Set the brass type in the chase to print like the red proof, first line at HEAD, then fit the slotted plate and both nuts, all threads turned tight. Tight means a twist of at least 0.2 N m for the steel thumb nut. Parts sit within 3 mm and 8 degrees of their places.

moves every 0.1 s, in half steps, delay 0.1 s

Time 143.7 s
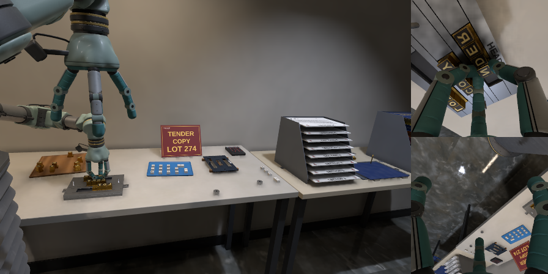C517 R450534360500600500457500590142t500418647i571541647m429541647e450501294 L394627477497600509474491596011t500523649i506494646m494494645e328569492

Lt500511497i508496500m492496500
Lt500509496i507495500m493495500
Lt500512498
L499498498t500506501i499500501m500499501
Lt500502502i496503501m503502501
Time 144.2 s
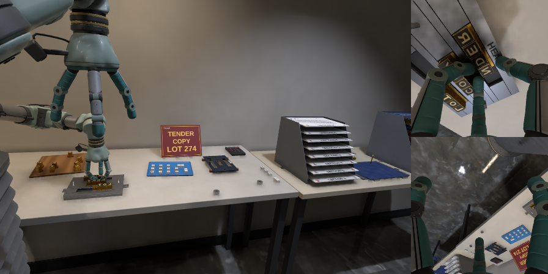C517 R450534359500600500457500590142t500418647i571541647m429541647e450501294 L394627477497600509474491596031t500539646i513491645m487491645e328569492

Lt500498502i492505500m508505500
Lt500498501i493504500m505503501
Lt500498500i499501500m501501500
Li503499500
Lt500498500i504499500m498500500
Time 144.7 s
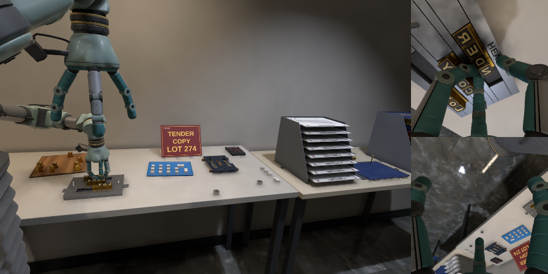C517 R450534359500600500457500590142t500418647i571541647m429541647e450501294 L394627477497600509474491596022t500536647i508494646m492494646e328569492

Lt500499500i504499500
Li501500500
Lt500499499
L499488498
L499470498
L485456506499506498500
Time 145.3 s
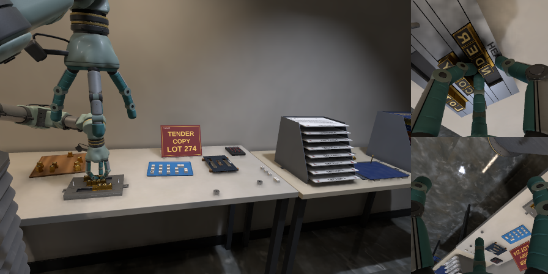C517 R450534359500600500457500590142t500418647i571541647m429541647e450501294 L394627477497600509474491596023t500535647i510493646m490494646e328569492

L461448521499520498500
L426458540497544499500
L394472562494572499500
L372486575491596501500i500501500
L361492584489610502500
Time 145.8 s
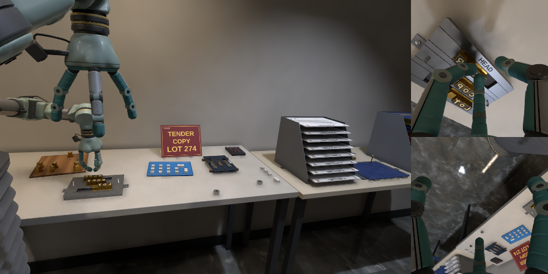C517 R450534359500600500457500590142t500418647i571541647m429541647e450501294 L383619484500600507499493600023t500534647i510493646m490494646e317561495

L365496582489608502500
L375500575492598503500
L394508562495578503500t500499500
L417516549497554502500
L445518533498532501500
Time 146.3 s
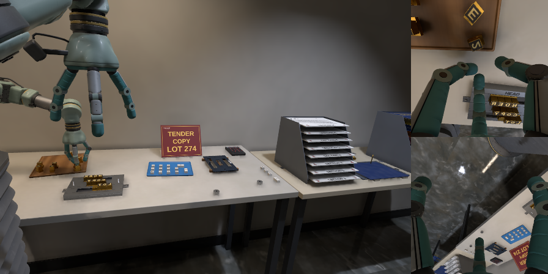C517 R450534360500600500457500590142t500418647i571541647m429541647e450501294 L358620500501600501561499579022t500534647i510494646m490494646e291543491

L469512519
hold
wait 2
L498496497
L498498497
L498508497501504502500
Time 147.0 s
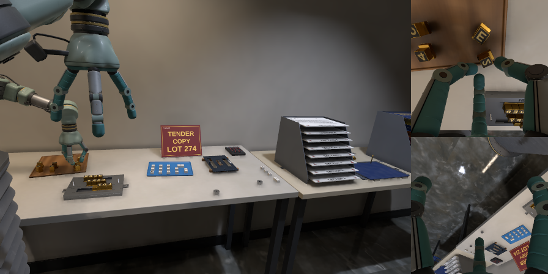C517 R450534360500600500457500590142t500418647i571541647m429541647e450501294 L353622503500600500569500573022t500534647i510494646m490494646e287539490

L499520496501508502500
L501528497
L501530497
L501524497
L499516496
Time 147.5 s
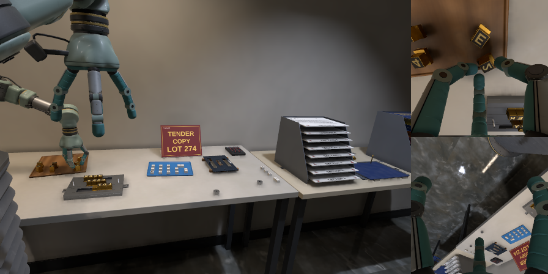C517 R450534360500600500457500590142t500418647i571541647m429541647e450501294 L353628503500600500571500570022t500534647i510494646m490494646e289542491

L499508498
hold
L499498498
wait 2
Lt500486500i492504496m508505496
hold
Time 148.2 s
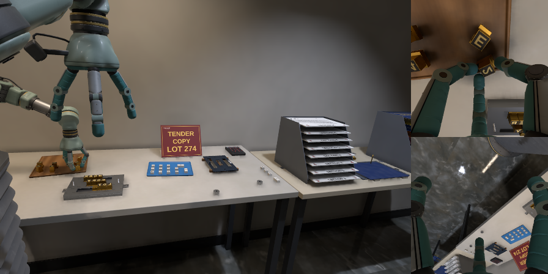C517 R450534360500600500457500590142t500418647i571541647m429541647e450501294 L353629503500600500571500570021t500533647i510494646m490494646e289542491

Li493504497m506504497
Lt500485498i491506496m507506496
Lt500480495i489509494m511509493
Lt500478494i488510493m513511491
Lt500474489i487513490m513513489
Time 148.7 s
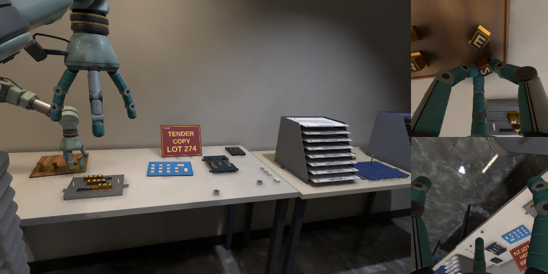C517 R450534360500600500457500590142t500418647i571541647m429541647e450501294 L353629503500600501571500570011t500524649i506494646m494494646e289542491

Lt500473486i487515489m512515489
Lt500474487i488516489m511517489
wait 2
L497482495
L497460495
L499424496
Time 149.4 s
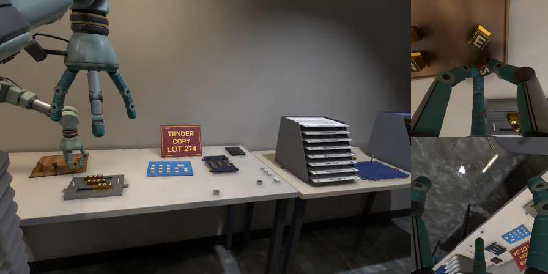C517 R450534360500600500457500590142t500418647i571541647m429541647e450501294 L353629503500600501571500570010t500523649i506494646m494494646e289542491

L501400497
L499414496
L498446497
hold
hold
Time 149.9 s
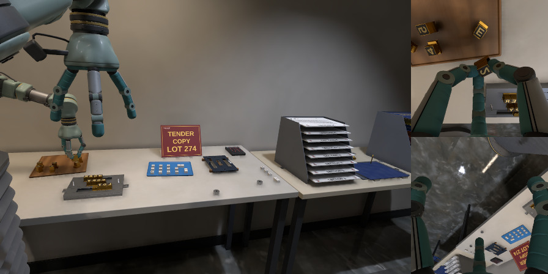C517 R450534359500600500457500590142t500418647i571541647m429541647e450501294 L353614503500600500571500570010t500523649i506494646m494494646e286537489

hold
hold
L519496478501524497500
L539496454501550497500
L561498430502586496500
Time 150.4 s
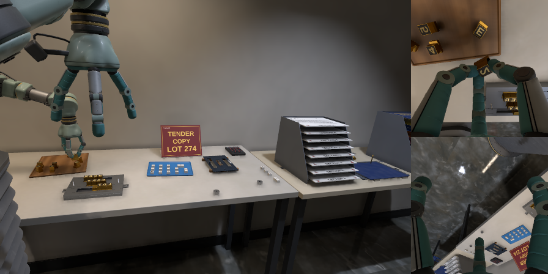C517 R450534360500600500457500590142t500418647i571541647m429541647e450501294 L353614503500600500572500569010t500523649i506494646m494494646e286537489

L573498415502610496500
L578498411503626493500
L576496412501632494500
L574496416500634493500
L572496417498636494500e576550516
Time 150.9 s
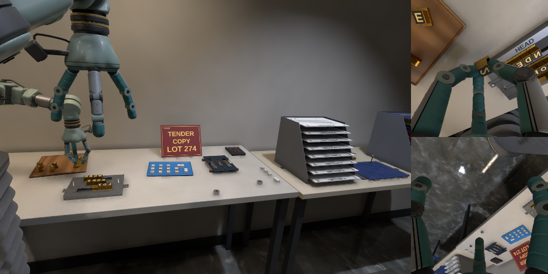C517 R450534360500600500457500590142t500418647i571541647m429541647e450501294 L367614488503600500600497505010t500523649i506494646m494494646e295547493

L574496416497636492500
L575496415496634493500
L575500415497626495500
L573504419495614496500
L563512429496588498500
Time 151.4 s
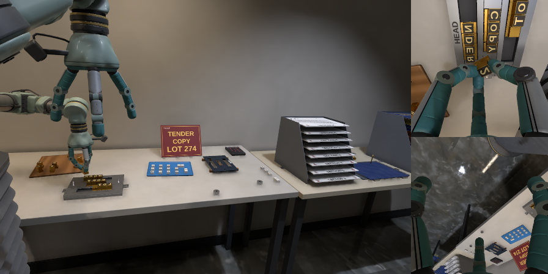C517 R450534360500600500457500590142t500418647i571541647m429541647e450501294 L384614469505600493558492419010t500523649i506494646m494494646e316558495

L548516443497560499500
L530514463499532498500
hold
hold
hold
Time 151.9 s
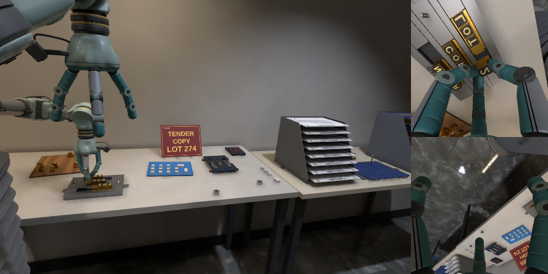C517 R450534359500600500457500590142t500418647i571541647m429541647e450501294 L392617461503600491527490404010t500523649i506494646m494494646e326561495

hold
L499498498500500500500
L498508497501502502500
L498526497504502502500
L498538497
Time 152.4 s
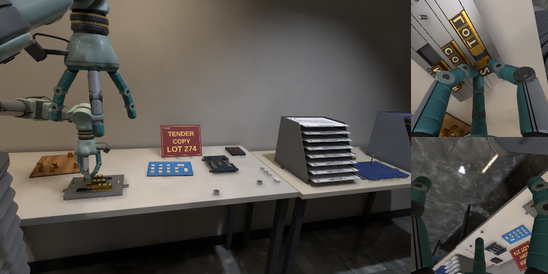C517 R450534359500600500457500590142t500418647i571541647m429541647e450501294 L392618461502600491526490404010t500523649i506494646m494494646e326561495

L498540497
L498532497
L497524499
L500516500502500499500
L500512500
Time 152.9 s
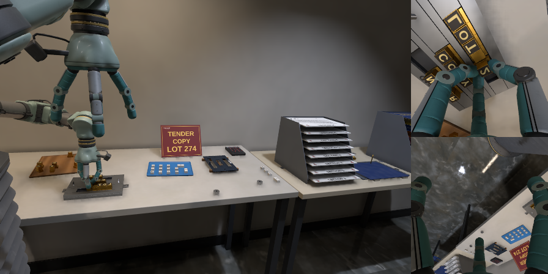C517 R450534359500600500457500590142t500418647i571541647m429541647e450501294 L392625461502600492526492404010t500523649i506494646m494494646e326565494

L500508500
hold
hold
hold
Lt500512500i504498500m496498500
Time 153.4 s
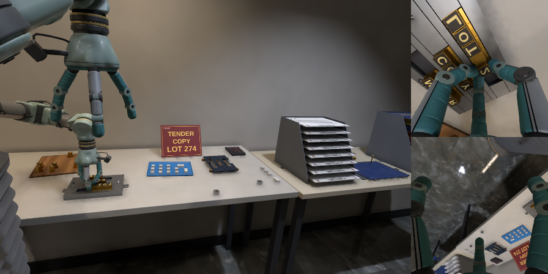C517 R450534359500600500457500590142t500418647i571541647m429541647e450501294 L392627461502600492526492404010t500523649i506494646m494495646e326565494

Lt500512498i507496500m493496500
Lt500509496m493495499
Lt500513497m496497500
Lt500505500i500501501m500501501
Lt500501502i498503502m502502502
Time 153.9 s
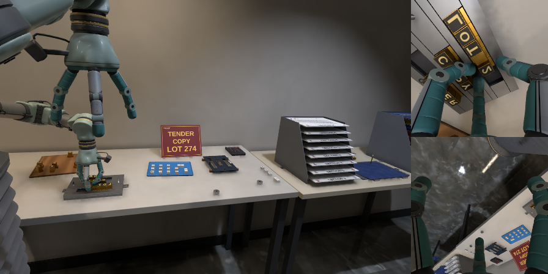C517 R450534359500600500457500590142t500418647i571541647m429541647e450501294 L392627461502600493526492404031t500540646i512491646m487491645e326565494

Lt500496501i497503501m503502501
Lt500496500i498502500m502502500
hold
Lt500498499m500501500
Li501500500
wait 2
L499480498
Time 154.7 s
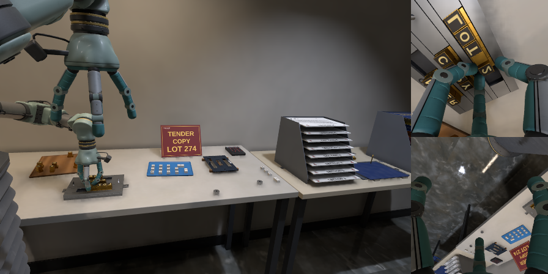C517 R450534359500600500457500590142t500418647i571541647m429541647e450501294 L392627461502600493526492404023t500534646i510494647m490494646e326565494

L494464499500498500500
L468452514500488500500
L435454532501474502500
L394466555501454502500
L364480570503436501500
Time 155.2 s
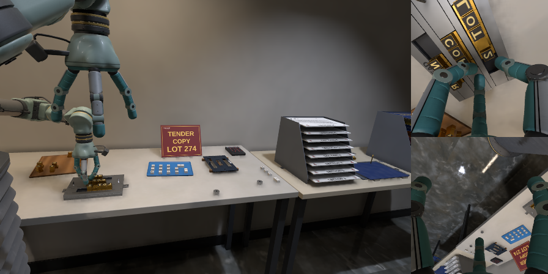C517 R450534359500600500457500590142t500418647i571541647m429541647e450501294 L387620464502600493533493406023t500534646i510494647m490494646e322562495

L345492578504420502500
L340494581504410502500
L342496580503402505500
L343494582503398505500
L343496582503398505500
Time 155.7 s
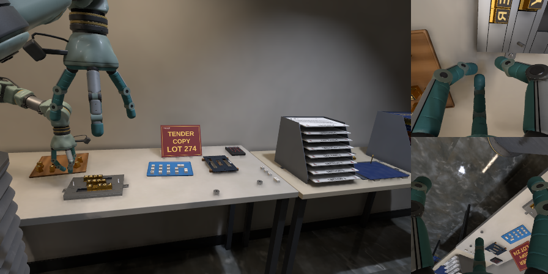C517 R449534360500600500457500590142t500418647i571541647m429541647e450501294 L354619482503600497583496445023t500534646i510494647m490494646e285537489

L343494582503398505500e402396434
L341496583502402503500
L343496582501406504500
L350500578501416504500
L362502571501430504500
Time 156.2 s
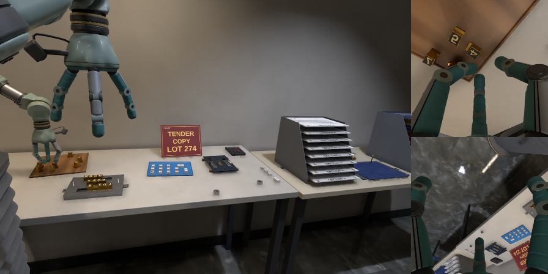C517 R450534359500600500457500590142t500418647i571541647m429541647e450501294 L326619497502600500600498503023t500534646i510494647m490494646e271522478

L388512556501448502500
L415518543501466502500
L449516525501482502500
hold
L491502501
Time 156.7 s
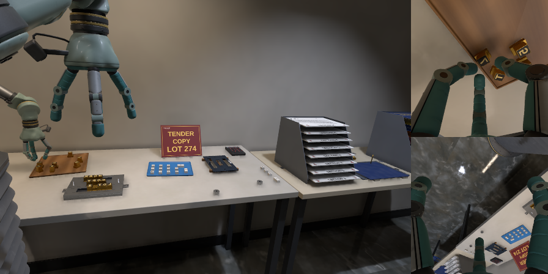C517 R450534360500600500457500590142t500418647i571541647m429541647e450501294 L307622507500600500595500533023t500534646i510494647m490494646e265518472

hold
hold
hold
L499508496500498500500
L499520496
L499528496500496500500
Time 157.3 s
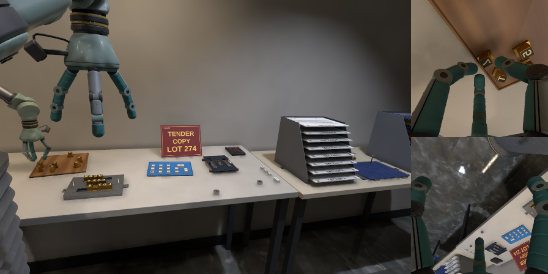C517 R450534359500600500457500590142t500418647i571541647m429541647e450501294 L306623507500600500594500533023t500534646i510494647m490494646e265519473

L501530497
L501524497e505520511
L499516498e503516508
L498508497e501512504
hold
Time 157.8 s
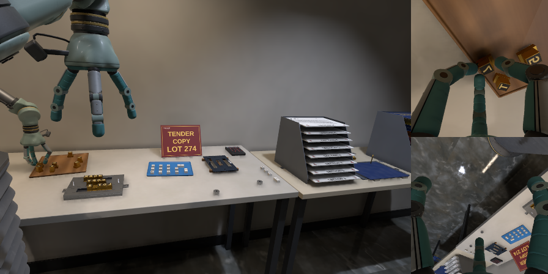C517 R450534360500600500457500590142t500418647i571541647m429541647e450501294 L306629507500600500594500535023t500534646i510494647m490494646e266522475

hold
hold
Lt500490500i492505496m508505496
Lt500485500
Lm507504497
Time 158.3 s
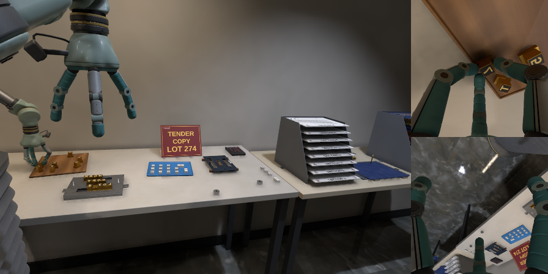C517 R450534360500600500457500590142t500418647i571541647m429541647e450501294 L306629507500600500594500535013t500528647i507496645m493496645e266522475

Lt500484499i494503497m506503498
Lt500482497i490506494m509506495
Lt500480495i487510491m513510492
Lt500476490i487513489m513513489
Lt500474487i488515489m512515489
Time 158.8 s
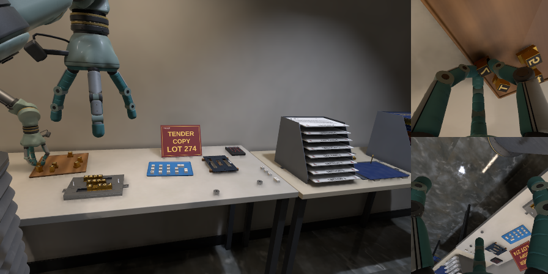C517 R450534359500600500457500590142t500418647i571541647m429541647e450501294 L307629507500600500594500535011t500523650i506493646m494494646e266522474

Lt500476488i489517489m511517489
hold
hold
L498482497
L498460497
L498424497
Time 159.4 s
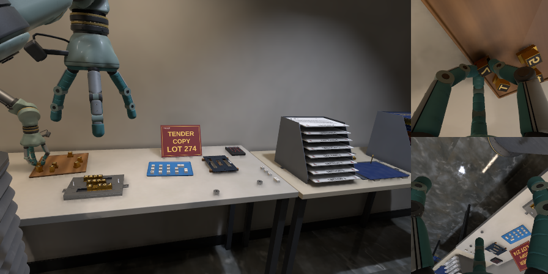C517 R450534360500600500457500590142t500418647i571541647m429541647e450501294 L306627507500600500594500535011t500523649i506494645m494495645e265521474

L499400498
L501414497
L501446497
hold
hold
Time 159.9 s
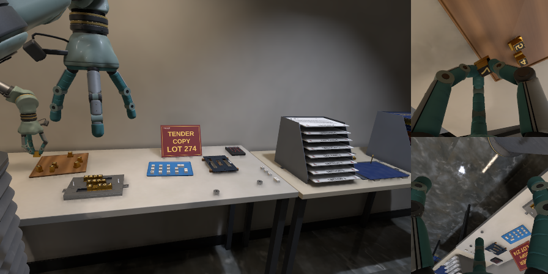C517 R450534359500600500457500590142t500418647i571541647m429541647e450501294 L306614507500600500594500535011t500523649i506495645m494495645e263514469

hold
hold
hold
L528496477502490499500
L560496457501476497500e510516515
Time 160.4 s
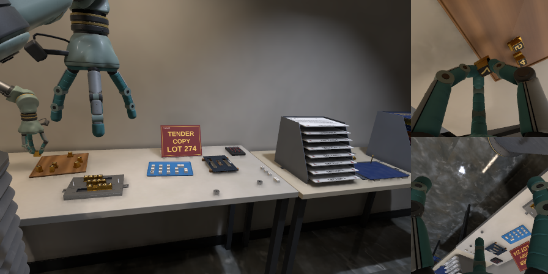C517 R450534360500600500457500590142t500418647i571541647m429541647e450501294 L307614507500600500594500535011t500523649i506494645m494495645e263514469

L601496432502456496500e518526527
L627496417502440496500e530542540
L642496404502428496500e544556555
L649498399504418495500
L651496398504412495500
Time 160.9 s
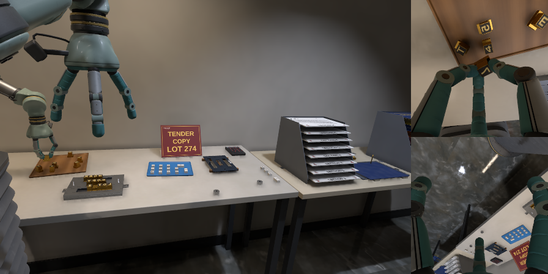C517 R450534360500600500457500590142t500418647i571541647m429541647e450501294 L328614493501600501577498564011t500523649i506494645m494495645e267519474

L651496398507408496500
L651496398505406497500
L651496398505406497500
L652496400505408497500
L649496399506414498500e717634542
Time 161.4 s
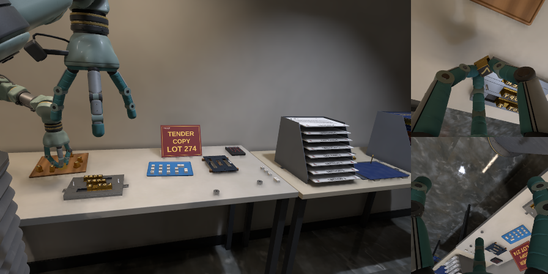C517 R450534360500600500457500590142t500418647i571541647m429541647e450501294 L361614472501600507519493598011t500523649i506495645m494495645e295546493

L641500402504422499500
L630502410504434499500
L607510426503452501500
L579518442503468501500
L546516464e573522487
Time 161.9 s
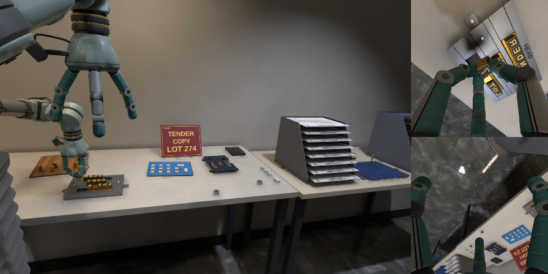C517 R450534359500600500457500590142t500418647i571541647m429541647e450501294 L385615457498600509479491597011t500523649i506495645m494495645e328562494

hold
hold
hold
L499498498
hold
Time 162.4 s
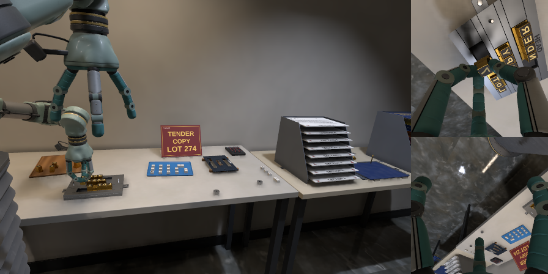C517 R450534359500600500457500590142t500418647i571541647m429541647e450501294 L389617454497600509474490596011t500523649i506495645m494495645e337565493

hold
hold
hold
L497498499
hold
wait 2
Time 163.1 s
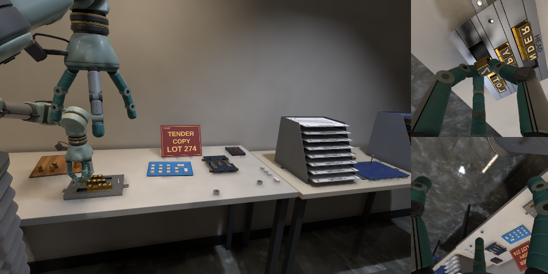C517 R450534359500600500457500590142t500418647i571541647m429541647e450501294 L389617454497600509474490596011t500523649i506495645m494495645e337565493

L499516498
L499536498
L497544499
L497540499
L500528500
L501520497
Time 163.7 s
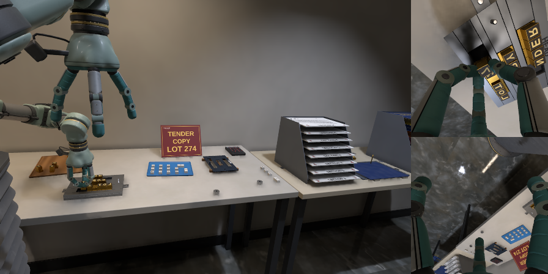C517 R450534359500600500457500590142t500418647i571541647m429541647e450501294 L389623454497600509474490596011t500523649i506495645m494495645e335568492

L503514498
L503510498
hold
hold
hold
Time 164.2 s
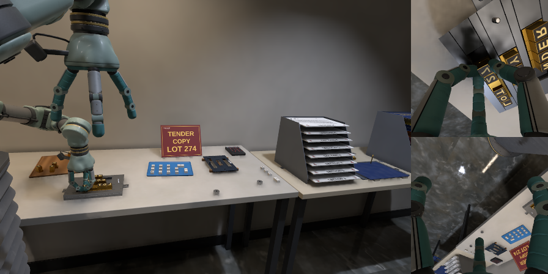C517 R450534359500600500457500590142t500418647i571541647m429541647e450501294 L389627454497600509474490596010t500524649i506495645m494495645e335570491

Lt500514499i506497500m494497500
Lt500511497i508496500m492495500
Lt500509496i507495500m493495500
Lt500511498m497498501
Lt500504500i499501501m501501501
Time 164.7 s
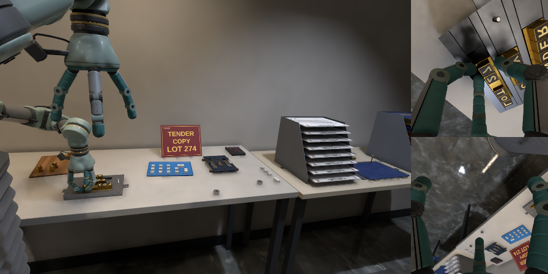C517 R450534359500600500457500590142t500418647i571541647m429541647e450501294 L390627454497600509474490596026t500534647i512492645m488492645e336570491

Lt500500501i497502501m502502501
Lt500496502i497503501m502502501
Lt500493502
Lt500497501
Lt500500499
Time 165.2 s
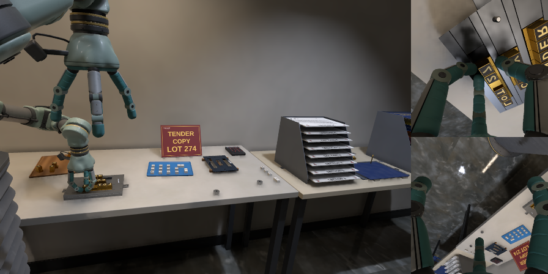C517 R450534359500600500457500590142t500418647i571541647m429541647e450501294 L390627454497600509474490596022t500532648i510494646m490493646e336570491

Lt500502499m500501500
hold
hold
L499480498
L494464502
L483450521499504498500
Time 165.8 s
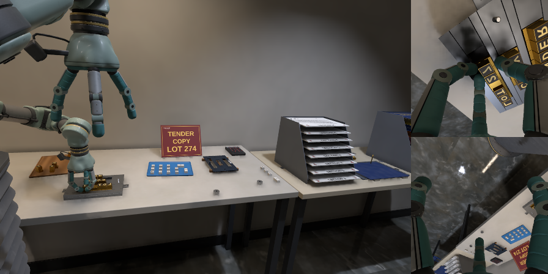C517 R450534359500600500457500590142t500418647i571541647m429541647e450501294 L389626454497600509474490596022t500534647i510494646m490494646e336569492

L465450545499510498500
L443464577497520499500
L424478602494530499500
L412490620494538499500
L408494628494544499500
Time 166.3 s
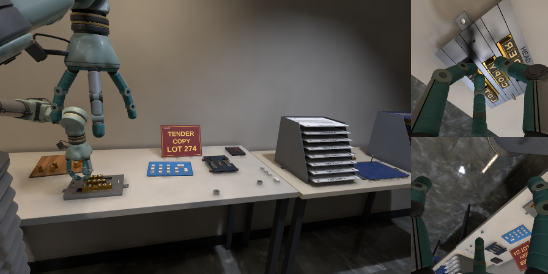C517 R450534359500600500457500590142t500418647i571541647m429541647e450501294 L383619464498600508483492598022t500534647i510494646m490494646e323562495

L408496628494546499500
L408496628493548500500
L409496627494546502500
L411496625494544502500
L416500615496538501500
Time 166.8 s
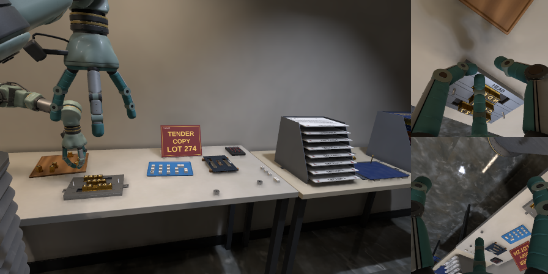C517 R450534360500600500457500590142t500418647i571541647m429541647e450501294 L363619492500600502516498599022t500534647i510494646m490494646e292544492

L425504604497532499500
L440512582498524501500
L454518560500516500500
L472516533
hold
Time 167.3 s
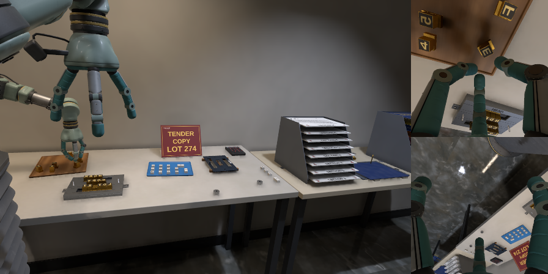C517 R450534360500600500457500590142t500418647i571541647m429541647e450501294 L351621510500600500534500594022t500534647i510494646m490494646e287539490

L495500503
hold
hold
hold
L499508496
L499520496
